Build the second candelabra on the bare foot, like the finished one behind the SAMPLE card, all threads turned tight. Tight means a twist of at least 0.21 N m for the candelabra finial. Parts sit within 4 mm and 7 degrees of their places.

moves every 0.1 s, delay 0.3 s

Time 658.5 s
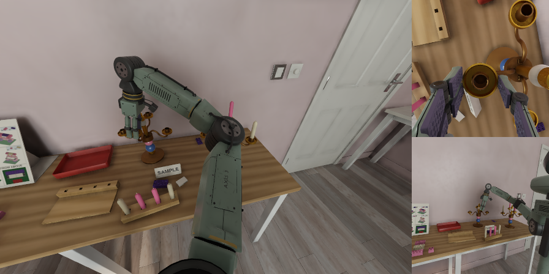C536 R427582371476597503503497600050e513561331

R500500500
hold
R500500500500500500520
hold
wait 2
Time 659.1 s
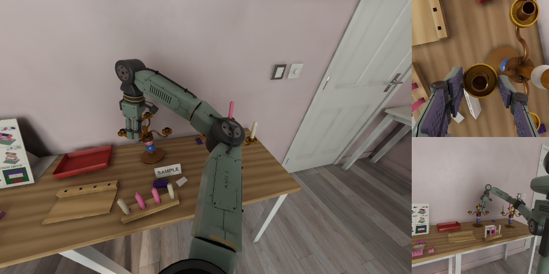C536 R427583372476597503503497600050e514562331

hold
hold
hold
hold
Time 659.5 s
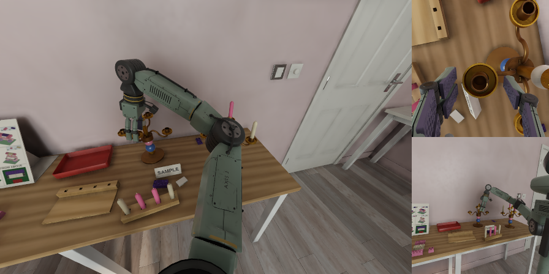C536 R427583372476597503503497600070e514562331

R501484495
R503468489500499499474e497479495
R502462475500497495500e492471493
R501471463499495490500e489473493
R499489455499495488500e489482496
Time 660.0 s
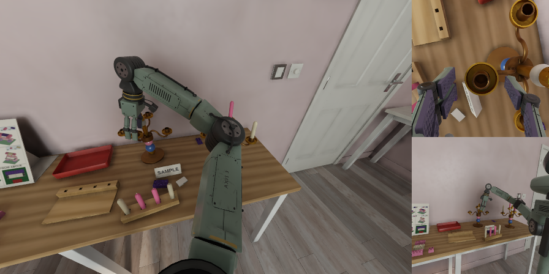C537 R427579370476597503503498600070e514561331

R499506452500495487500e495490497
R499521454500494488500e499490496
R500529456500494488500e500487495
R500534458500495488500e496492497
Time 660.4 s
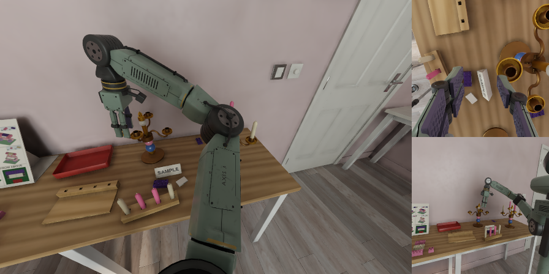C536 R427570355489599502496498600045e510551328

R500535460500495488500e491499501
R500535461500495488500e486503503
R500535460501494488500e482502503
R500533463501495489500e480502503
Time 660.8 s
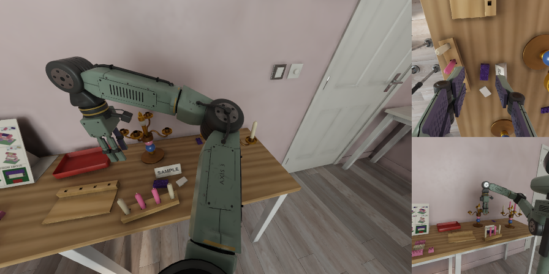C536 R427584334509600503487498599044e508547327

R499531466501495490500e478502503
R499525473501496492500
R500517481500498494500
R500508489500499497500
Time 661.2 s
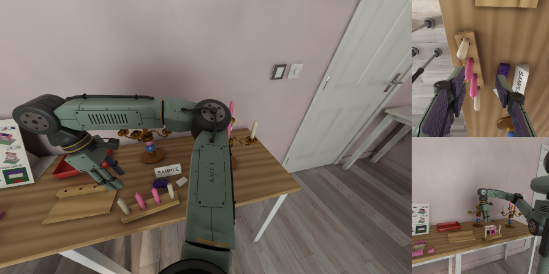C536 R426599318525597506479499598044e500548328

hold
R500500500
hold
R500502500499500500486
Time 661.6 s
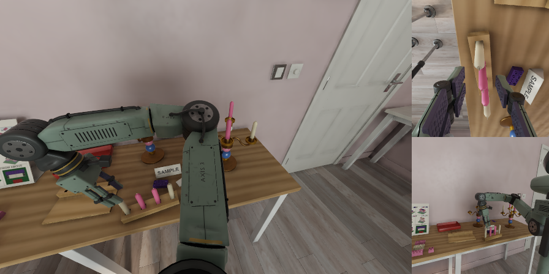C536 R426603313530595508476499597044e496548329

R500512500
R499523500
R499529500e498511504
R500529499
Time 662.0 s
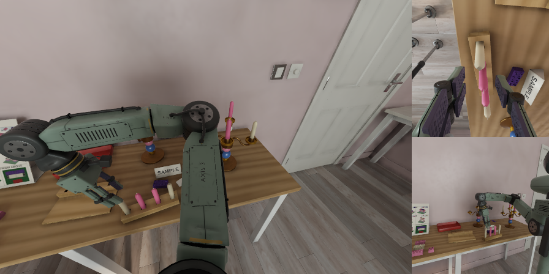C536 R426604313530595507476500597042e496549329

R500522500
R500514500
R500506500
hold
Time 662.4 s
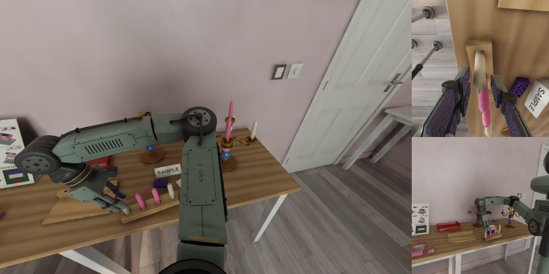C536 R426616313530595507476501597030e495553331

hold
R500500500500500500482
hold
hold
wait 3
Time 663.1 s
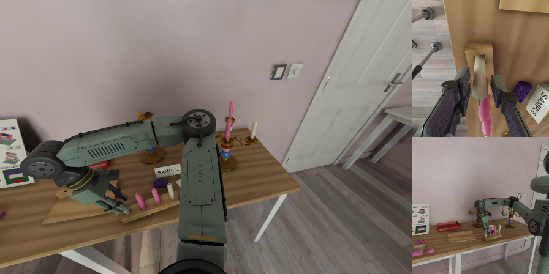C536 R426618313530595507476500597030e495556331

hold
hold
hold
hold
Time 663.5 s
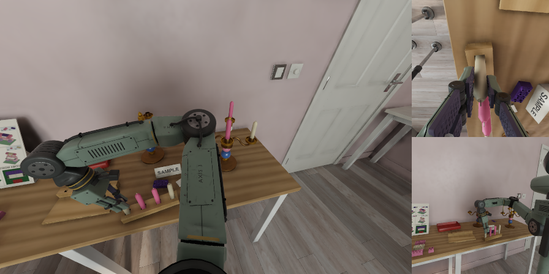C536 R426618313530595507476500597017e495556331

R500487500
R500474501
R498463506500499500500e501482493
R495462514500497500500e499482493
R492468521500491500500e497489496
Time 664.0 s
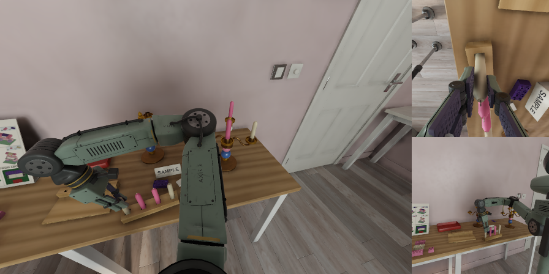C536 R426613313530595507476500597017e495553331

R490476526500485500500e495495498
R489480529501482500500
R489480529501481500500
R489480529501481500500
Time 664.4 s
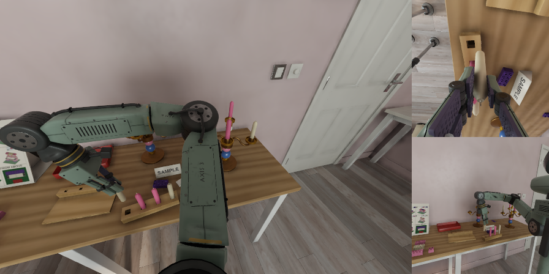C536 R424600319529595509468501595017e495549329

R489480529501481500500
R489481529501482500500e495495498
R489481528500482500500e496494497
R489480528500481500500e496495497
